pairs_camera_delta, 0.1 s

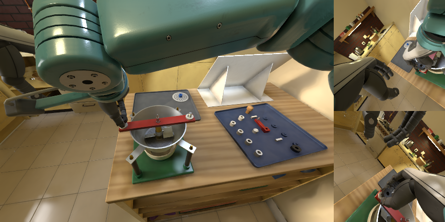R -125 19 321, 3 73 68, -31 -64 70, 21, tips 15 27 124, 23 63 125, 6 64 125. L -235 -41 248, 1 74 68, -17 67 -73, 35, tips 15 -22 124, 24 -72 125, 6 -72 125. Base. Camera 1300, 0 -74 -67

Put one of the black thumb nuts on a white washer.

R: position x=+0 y=+4 z=+4 rotation rx=-0.1 ry=+0.0 rz=-0.1 grip=-15 thumb thumb_x=+1 thumb_y=+14 thumb_z=-4 index index_x=-1 index_y=-6 index_z=-2 middle middle_x=+0 middle_y=-8 middle_z=-3 | L: position x=+0 y=+0 z=+0 thumb thumb_x=+0 thumb_y=+0 thumb_z=+0 index index_x=+0 index_y=+0 index_z=+0 middle middle_x=+0 middle_y=+0 middle_z=+0 | base forward=+0 left=+0 turn_left=+0.0
